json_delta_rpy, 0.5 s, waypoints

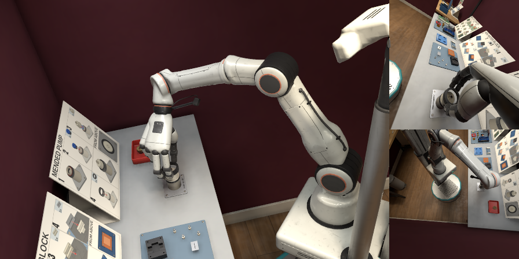R 590 166 102, 0 0 -100, -29 96 0, 50, tips 22 30 176, 34 100 178, 9 102 178, -14 60 80, -31 60 73. Base. Camera -155 887 1069, 50 -60 -62, -82 -55 -14

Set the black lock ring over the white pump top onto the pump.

{"arm": {"position": {"x": -0.2, "y": 0.1, "z": -31.0}, "rotation": {"roll": 0.1, "pitch": 0.0, "yaw": 0.0}, "grip": 0.26, "thumb": {"thumb_x": 2.7, "thumb_y": 29.5, "thumb_z": -7.0}, "index": {"index_x": -2.6, "index_y": -14.8, "index_z": -2.9}, "middle": {"middle_x": -0.6, "middle_y": -14.9, "middle_z": -4.2}, "ring": {"ring_x": -0.3, "ring_y": 0.4, "ring_z": -0.4}, "little": {"little_x": 0.6, "little_y": -0.1, "little_z": -0.1}}}
